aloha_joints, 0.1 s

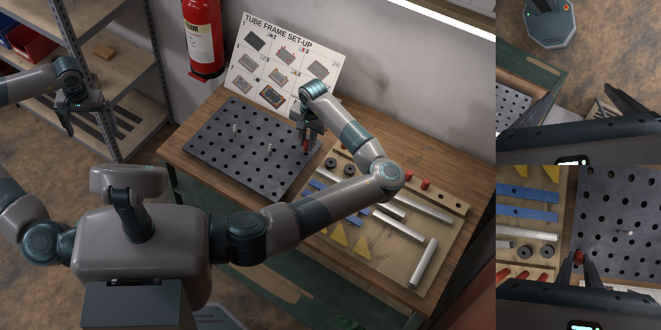R joints 67 65 -62 103 -98 98 -108, 563 -447 87, 0 0 -100, 59 81 0, 23. L joints 115 47 -102 116 -72 89 -113, 524 236 238, 0 0 -100, 0 100 0, 128. Torso joints 715. Base. Camera -490 -259 1510, 57 1 -82, -2 -100 -2
[2.002, 0.829, -1.777, 2.025, -1.263, 1.550, -1.978, 1.00, 1.170, 1.129, -1.090, 1.806, -1.714, 1.717, -1.885, 0.18, 0.715, 0.000, 0.000, 0.000]

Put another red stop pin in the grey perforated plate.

[2.001, 0.829, -1.777, 2.024, -1.264, 1.550, -1.979, 1.00, 1.167, 1.131, -1.093, 1.807, -1.716, 1.709, -1.886, 0.00, 0.715, 0.000, 0.000, 0.000]
